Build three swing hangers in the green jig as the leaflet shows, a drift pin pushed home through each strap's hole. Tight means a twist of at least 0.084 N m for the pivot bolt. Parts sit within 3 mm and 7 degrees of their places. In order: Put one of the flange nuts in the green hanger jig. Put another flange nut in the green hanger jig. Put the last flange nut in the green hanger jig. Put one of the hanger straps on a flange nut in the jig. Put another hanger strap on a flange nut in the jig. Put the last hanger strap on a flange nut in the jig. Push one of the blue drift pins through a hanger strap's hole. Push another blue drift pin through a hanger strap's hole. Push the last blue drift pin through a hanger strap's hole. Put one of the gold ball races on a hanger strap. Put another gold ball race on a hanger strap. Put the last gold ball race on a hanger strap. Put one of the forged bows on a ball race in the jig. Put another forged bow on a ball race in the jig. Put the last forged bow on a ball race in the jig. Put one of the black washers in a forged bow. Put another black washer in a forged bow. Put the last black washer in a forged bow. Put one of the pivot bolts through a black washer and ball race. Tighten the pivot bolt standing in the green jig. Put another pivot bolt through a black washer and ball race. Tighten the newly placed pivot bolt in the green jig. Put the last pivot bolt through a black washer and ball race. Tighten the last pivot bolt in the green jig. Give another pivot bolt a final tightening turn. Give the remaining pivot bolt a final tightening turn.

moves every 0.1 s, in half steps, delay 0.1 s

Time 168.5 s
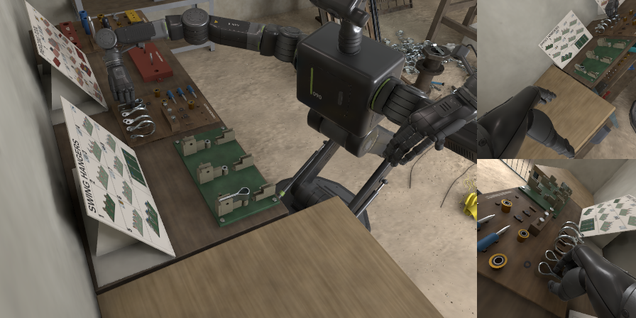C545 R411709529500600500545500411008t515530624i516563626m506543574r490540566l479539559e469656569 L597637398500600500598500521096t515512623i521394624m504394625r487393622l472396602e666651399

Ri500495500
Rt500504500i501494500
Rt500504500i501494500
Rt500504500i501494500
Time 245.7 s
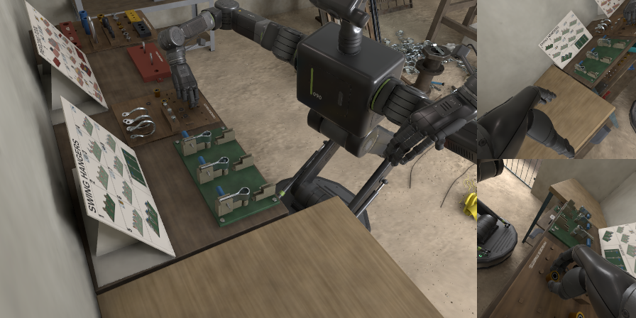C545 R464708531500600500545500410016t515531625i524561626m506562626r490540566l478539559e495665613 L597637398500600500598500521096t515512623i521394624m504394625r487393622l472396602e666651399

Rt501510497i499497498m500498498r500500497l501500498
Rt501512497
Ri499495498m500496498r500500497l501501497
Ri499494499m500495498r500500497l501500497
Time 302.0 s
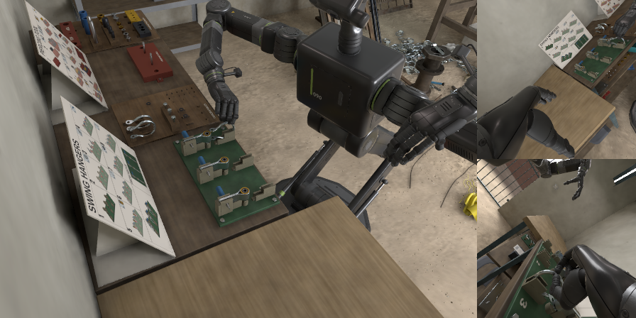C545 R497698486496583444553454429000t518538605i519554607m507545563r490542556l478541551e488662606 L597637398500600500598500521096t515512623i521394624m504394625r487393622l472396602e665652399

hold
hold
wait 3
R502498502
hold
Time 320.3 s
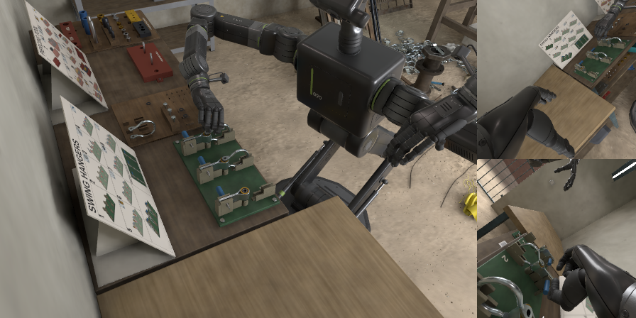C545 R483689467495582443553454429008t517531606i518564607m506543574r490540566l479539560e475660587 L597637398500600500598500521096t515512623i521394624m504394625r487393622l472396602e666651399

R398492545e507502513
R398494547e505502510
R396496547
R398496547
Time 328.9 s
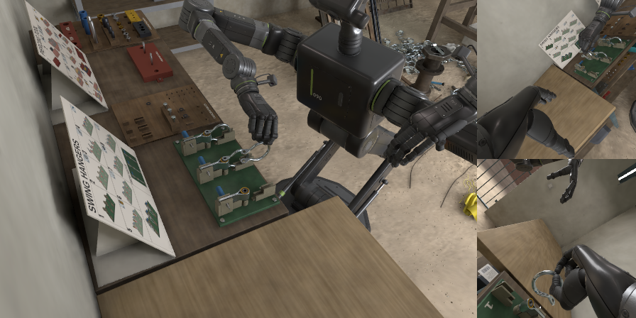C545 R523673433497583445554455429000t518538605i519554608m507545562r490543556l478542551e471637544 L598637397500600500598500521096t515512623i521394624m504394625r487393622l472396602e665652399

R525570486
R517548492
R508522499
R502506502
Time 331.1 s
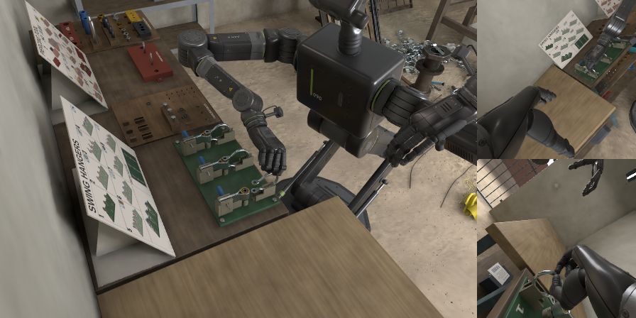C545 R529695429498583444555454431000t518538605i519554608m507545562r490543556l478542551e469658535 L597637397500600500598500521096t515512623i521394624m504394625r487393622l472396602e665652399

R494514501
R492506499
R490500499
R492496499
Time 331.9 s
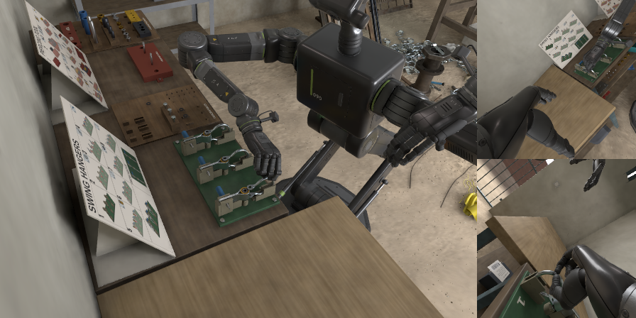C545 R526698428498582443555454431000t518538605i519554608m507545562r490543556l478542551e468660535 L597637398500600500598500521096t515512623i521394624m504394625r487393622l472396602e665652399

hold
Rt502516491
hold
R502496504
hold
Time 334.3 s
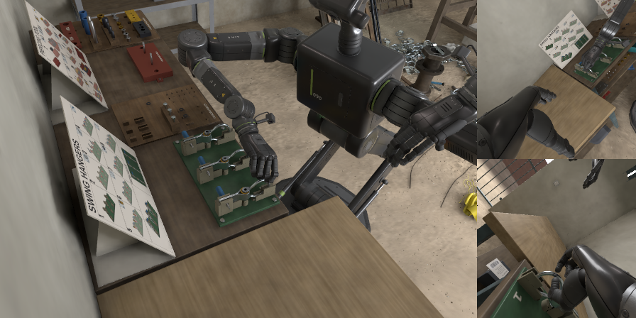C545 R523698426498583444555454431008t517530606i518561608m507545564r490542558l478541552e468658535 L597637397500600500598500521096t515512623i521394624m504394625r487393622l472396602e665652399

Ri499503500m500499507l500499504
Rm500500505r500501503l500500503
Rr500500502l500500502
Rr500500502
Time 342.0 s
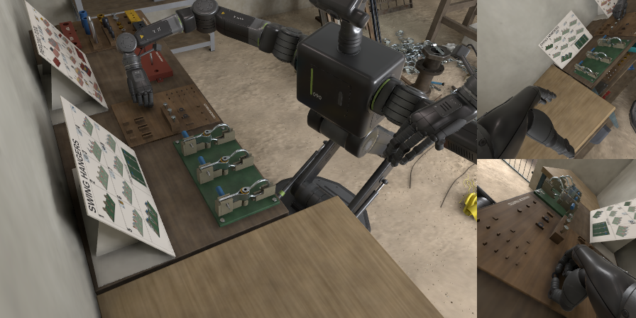C545 R424716536500600500545500411003t517532606i518558607m507543574r490540565l479539559e477655590 L597637398500600500598500521096t515512623i521394624m504394625r487393622l472396602e666651399

Rm500500497r500500497l501500497
Rt500503498m500500497r500500497l501501498
Ri500496498m500500497l501501498
Rm500500497r500500497l500501498
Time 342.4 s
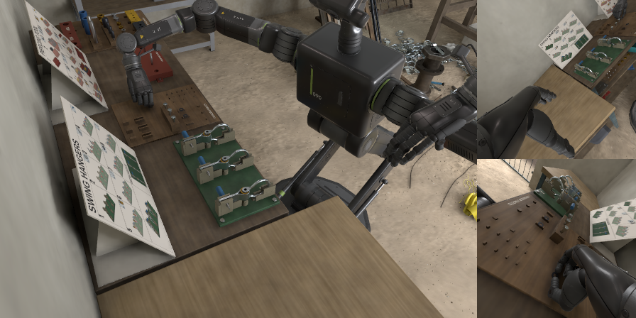C545 R424716536500600500545500411003t518533607i519558608m507543570r490540561l479539555e477655590 L597637398500600500598500521096t515512623i521394624m504394625r487393622l472396602e666651399

R502490500
R502474498m500500497r500501498l500501498
R511454485
R525440468
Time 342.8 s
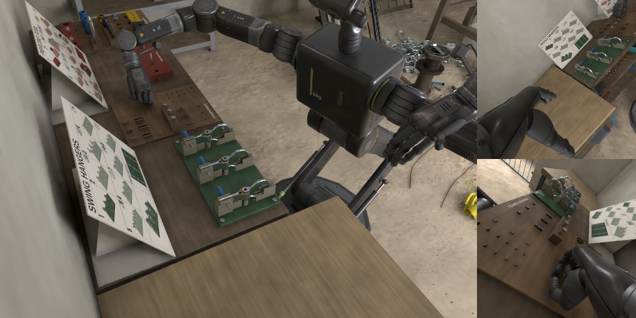C545 R424713535500600500545500411003t518533607i518558608m507543566r490541559l479541553e477655590 L597637398500600500598500521096t515512623i521394624m504394625r487393622l472396602e666651399

R541440446
R556446427e504480504
R563456412e502476496 Le500502500
R568462408
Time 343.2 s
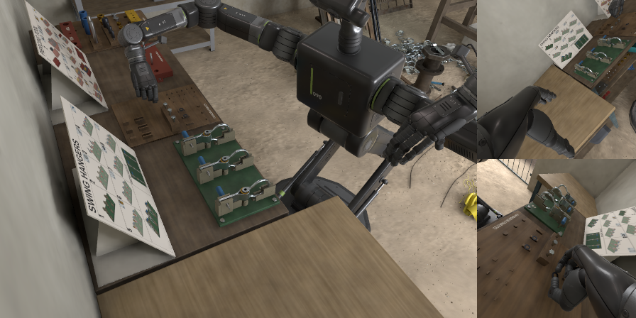C545 R433702523500600500545500411003t518533607i518558608m507543565r490541558l479541553e478652591 L597637398500600500598500521096t515512623i521394624m504394625r487393622l472396602e666651399

R568472408
R568474406
R570480406
R572482405e489474463
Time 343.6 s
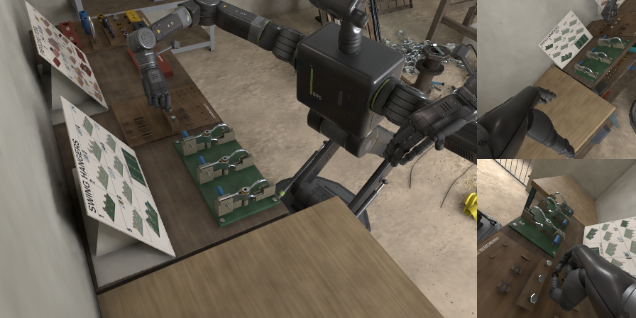C545 R447697504500600501545501411003t518533607i518558608m507543565r490541558l479541553e477648588 L597637398500600500598500521096t515512623i521394624m504394625r487393622l472396602e665651399

R572484405e488466453
R570486408
R570488408
R570490406
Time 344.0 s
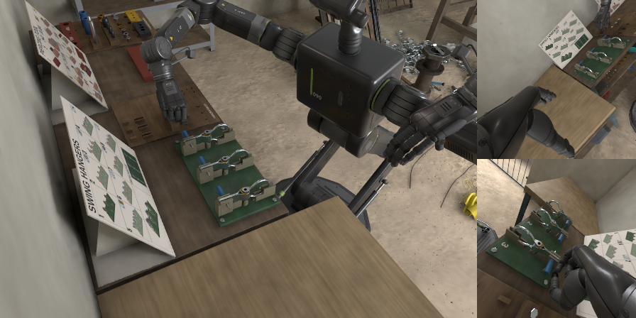C545 R461694485500600501545501411003t518533607i518558608m507543565r490541558l479541553e474641578 L597637398500600500598500521096t515512623i521394624m504394625r487393622l472396602e665651399

R572492405
R570492406
R572494405
R570496406
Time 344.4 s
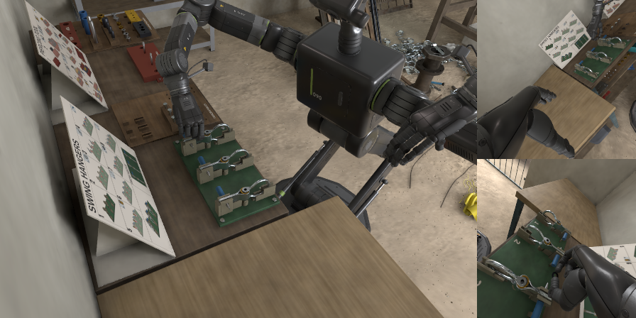C545 R476693465500600501545501411003t518533607i518558608m507543565r490541558l479541553e472636563 L597637398500600500598500521096t515512623i521394624m504394625r487393622l472396602e665651399

R568496408
R568496408e516472404
R570498408
R570500408
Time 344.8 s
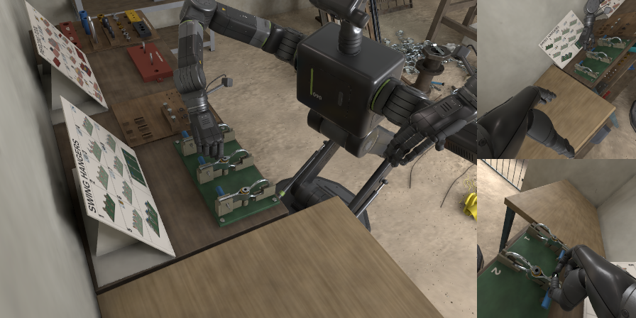C545 R490692445500600501545501411003t518533607i518558608m507543565r490541558l479541553e474630544 L597637398500600500598500521096t515512623i521394624m504394625r487393622l472396602e665651399

R568502410t499502499i501495498m500501500r499501500
R565502412
R558502425
R543504444
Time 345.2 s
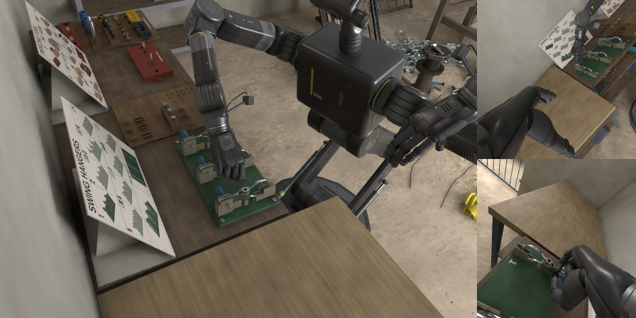C545 R504693426500600501545501411003t517533607i518558608m507544565r490542558l479541553e480628524 L597637397500600500598500521096t515512623i521394624m504394625r487393622l472396602e666651399

R527502468
Rt499502498i500497498m500500501l500500501
Rm500500502r500500501
hold
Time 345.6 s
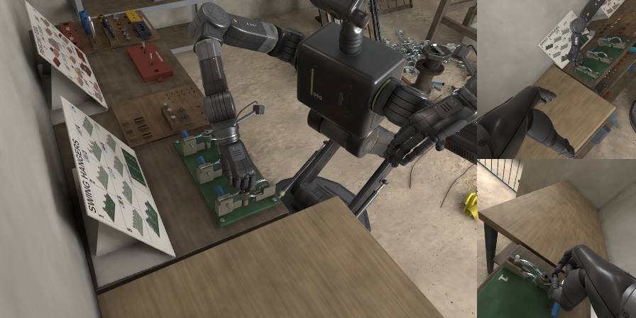C545 R509694420500600501545501411003t517533607i518558608m507544566r490542559l478541553e484628515 L597637397500600500598500521096t515512623i521394624m504394625r487393622l472396602e665651399

Rr500499501l501499501
hold
hold
hold
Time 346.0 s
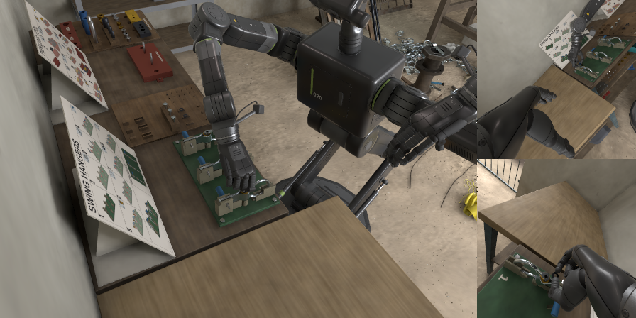C545 R509694420500600500545500411003t517533607i518558608m507544567r490541560l479540554e484628515 L597637397500600500598500521096t515512623i521394624m504394625r487393622l472396602e666651399

R498498504
hold
hold
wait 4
R505510506
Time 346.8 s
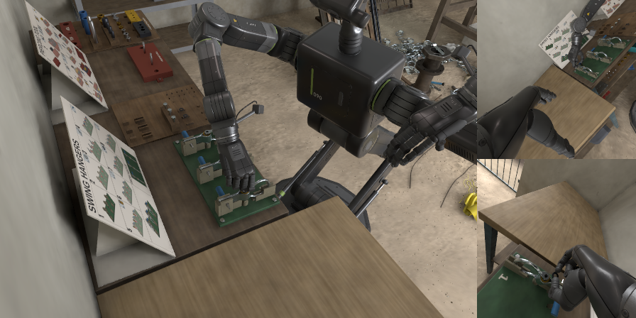C545 R509694420500600500545500411003t517533607i518558608m507544567r490541560l479540554e484628515 L597637397500600500598500521096t515512623i521394624m504394625r487393622l472396602e666651399

R510522505
R510526505
R506520505
R502514504
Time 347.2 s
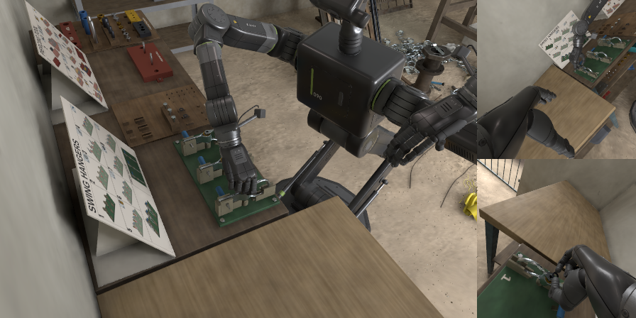C545 R510698420500600500545500411003t517533607i518558608m507544567r490541560l479540554e484629515 L597637397500600500598500521096t515512623i521394624m504394625r487393622l472396602e666651399

R502510504
hold
hold
R500498502
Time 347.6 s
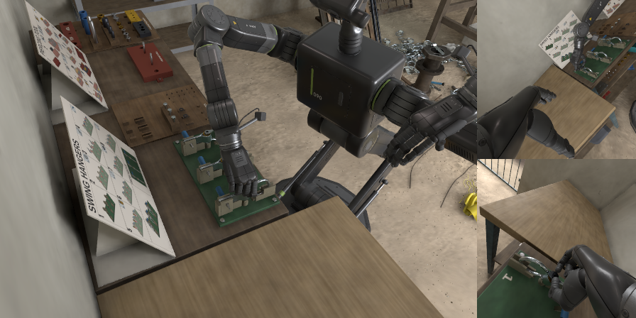C545 R510700421500600500545500411003t517533607i518558608m507544567r490541560l479540554e483629514 L597637398500600500598500521096t515512623i521394624m504394625r487393622l472396602e666651399

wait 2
Rt500500499i500498499
Rt500500501i500499500
Rt500499500i500501500
Rt500498500i500502500
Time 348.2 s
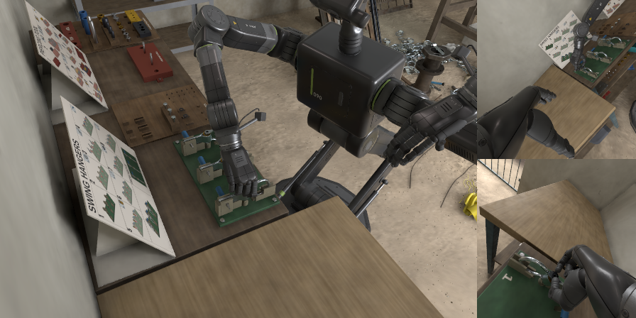C545 R510700421500600500545500411004t517532607i518558608m507544567r490541560l479540554e484629514 L597637398500600500598500521096t515512623i521394624m504394625r487393622l472396602e666651399

Rt500497500i499505500m500500501r500500501l500500501
Rt500495501i499507500m500499504r500500502l500500502
Rt500497500m500499505r500499504l500499504
Rm500500505r500499504
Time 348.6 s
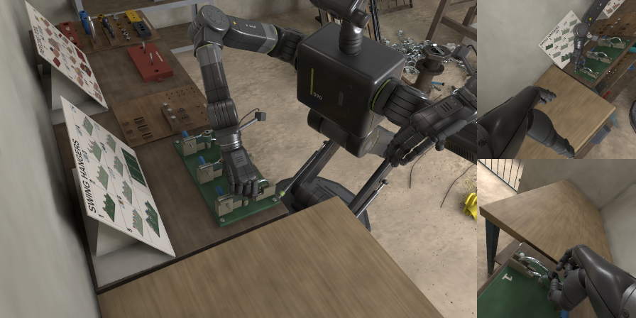C545 R510700421500600500545500411010t517529607i518564608m507544570r490541561l478540556e484629514 L597637398500600500598500521096t515512623i521394624m504394625r487393622l472396602e666651399

hold
Rr500500502l500500502
Rm499500501
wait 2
R500478504
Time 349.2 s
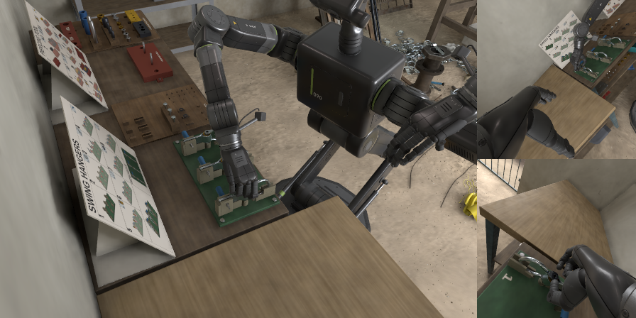C545 R510700421500600500545500411012t517528607i517566608m506544574r490540566l478539560e484629514 L597637398500600500598500521096t515512623i521394624m504394625r487393622l472396602e666651399

R499454506
R497426512
R496412520
R491404533
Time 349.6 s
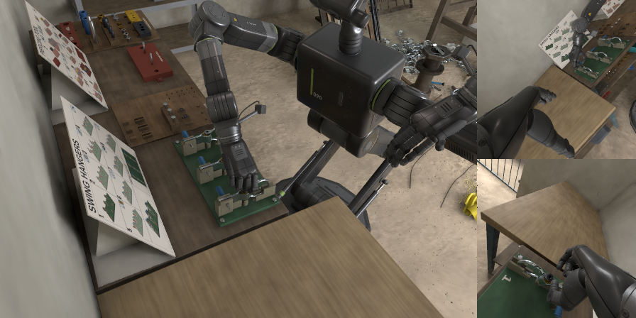C545 R510692421500600500545500411012t517528607i517566608m506544574r490540566l478539560e484626517 L597637397500600500598500521096t515512623i521394624m504394625r487393622l472396602e666651399

R486408543
R481416558
R478426570
R475438582
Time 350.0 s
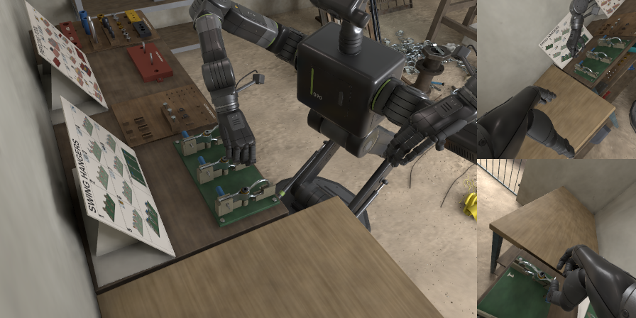C545 R507674429500600500545500411012t517528607i517566608m506544574r490540566l478539560e484619527 L597637398500600500598500521096t515512623i521394624m504394625r487393622l472396602e666651399

R474452589
R474466591
R475478584
R480488566
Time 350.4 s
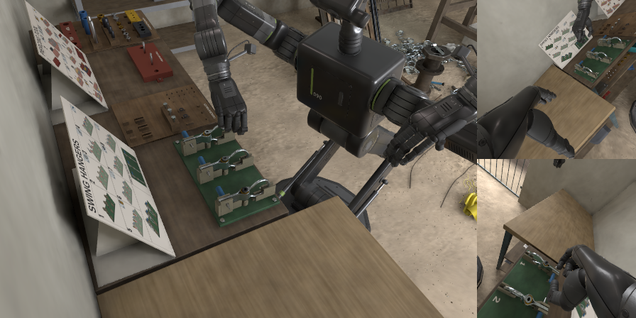C545 R502664446500600500545500411012t517528607i517566608m506544574r490540566l478539560e481616544 L597637398500600500598500521096t515512623i521394624m504394625r487393622l472396602e666651399

R486494545
R492496525
hold
hold
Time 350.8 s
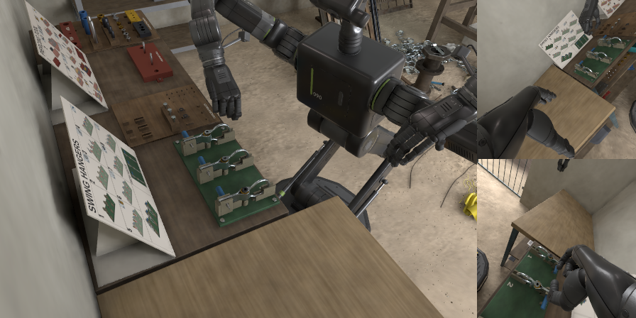C545 R499663456500600500545500411012t517528607i517566608m506544574r490540566l478539560e480617554 L597637398500600500598500521096t515512623i521394624m504394625r487393622l472396602e666651399

hold
hold
R504496502498498498500
R512494497494494497500
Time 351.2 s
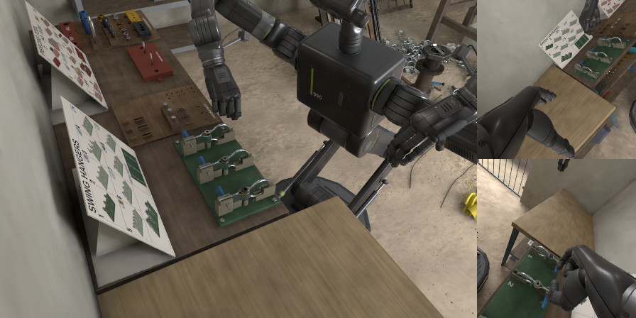C545 R499663456500600500545500411012t517528607i517566608m506544574r490540566l478539560e480617554 L597637397500600500598500521096t515512623i521394624m504394625r487393622l472396602e666651399

R521490492490490495500e500500498
R531484485483486491500e502498498
R538478481479482490500e502498496
R544474478475480488500e498504496
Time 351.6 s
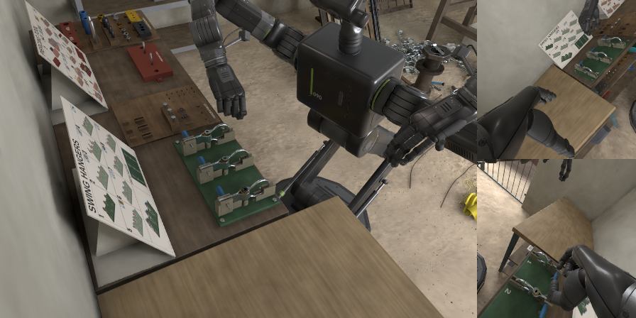C545 R503661454504600494550493414012t517528607i517566608m506544574r490540566l478539560e480617554 L597637397500600500598500521096t515512623i521394624m504394625r487393622l472396602e666651399

R546468474469480487500e496506498
R550462470465480485500e495506494
R549454468461484485500e495506494
R547450464457486486500e495508492
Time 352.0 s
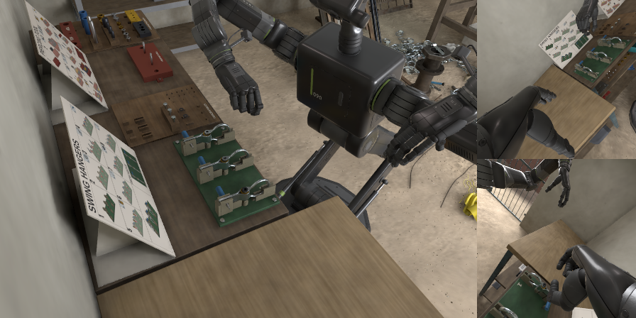C545 R513655447515596475560471426012t517528607i517566608m506544574r490540566l478539560e480618552 L597637397500600500598500521096t515512623i521394624m504394625r487393622l472396602e665651399

R541444462453492486500e495508492
R533440461453498486500e495508492
R523438460453504488500e495508492
R508442457457512490500e493512491
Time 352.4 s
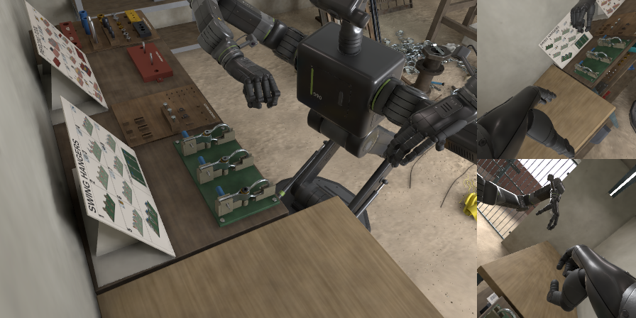C545 R522643438526582448561445443012t517528607i517566608m506544574r490540566l478539560e479619551 L597637397500600500598500521096t515512623i521394624m504394625r487393622l472396602e666651399

R492448457461522491500e493512491
R476456460467530493500e493512493
R459468463476536496500e494512495
R445482469486540499500
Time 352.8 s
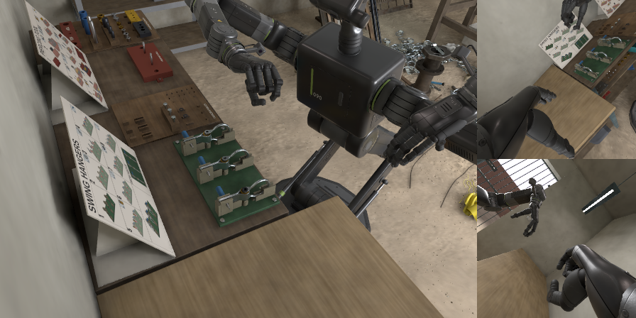C545 R521632428521563425550427453012t517528607i517566608m506544574r490540566l478539560e478621549 L597637397500600500598500521096t515512623i521394624m504394625r487393622l472396602e665651399

R434496476496542500500e494512497
R427510486506544501500e494510499
R421526497518542502500e494510501
R424540509528538502500e494512501
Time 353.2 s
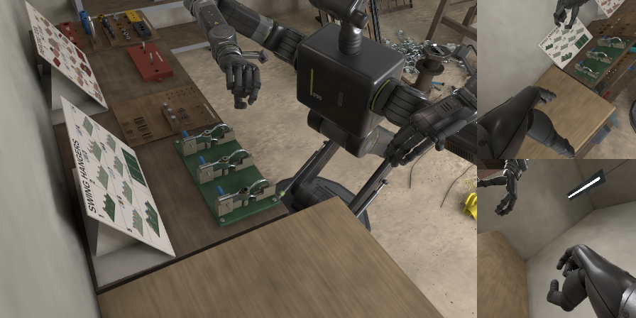C545 R507631421498560420534425443012t517528607i517566608m506544574r490540566l478539560e477623549 L597637397500600500598500521096t515512623i521394624m504394625r487393622l472396602e665651399

R431550518534532501500e494512503
R442554529540526501500e494510505
R455558538544518500500e496506504
R472560547546508498500e496506504
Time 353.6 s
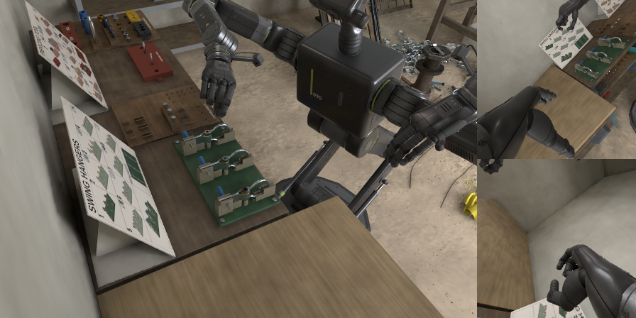C545 R492642425481576438519441421012t517528607i517566608m506544574r490540566l478539560e476625549 L597637397500600500598500521096t515512623i521394624m504394625r487393622l472396602e665651399

R487556553546500496500e496508502
R499550556544494494500e496508504
R511544557541488492500e498504504
R519536557537482491500e498504502
